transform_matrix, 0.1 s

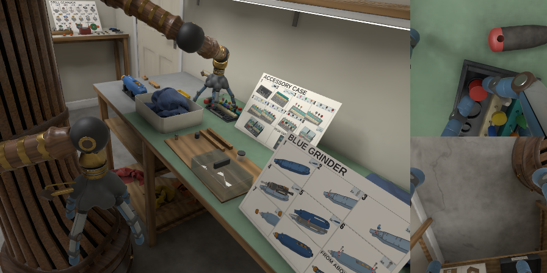R 503 -303 57, 0 0 -100, 0 100 0, 195, tips 0 -110 179, 109 0 179, 0 109 179, -109 0 179. L 496 682 33, -6 3 -100, -40 92 5, 23, tips 0 21 178, 116 0 177, 0 -22 179, -115 0 177. Base. Camera 903 -734 663, -26 83 -50, 94 34 7
right matrix: -1.000 0.000 -0.002 0.503 0.000 1.000 0.001 -0.303 0.002 0.001 -1.000 0.057; gripper: 0.195; thumb: 0.000 -0.110 0.179; index: 0.109 0.000 0.179; middle: 0.000 0.109 0.179; ring: -0.109 0.000 0.179
left matrix: -0.916 -0.397 -0.060 0.496 -0.399 0.916 0.032 0.682 0.042 0.054 -0.998 0.033; gripper: 0.023; thumb: 0.000 0.021 0.178; index: 0.116 0.000 0.177; middle: 0.000 -0.022 0.179; ring: -0.115 0.000 0.177
base: 0.000 0.000 0.000

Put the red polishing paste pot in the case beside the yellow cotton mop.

right matrix: -1.000 0.000 -0.001 0.503 0.000 1.000 0.001 -0.303 0.001 0.001 -1.000 0.057
left gripper: 0.008; thumb: 0.000 0.016 0.176; middle: 0.000 -0.014 0.175
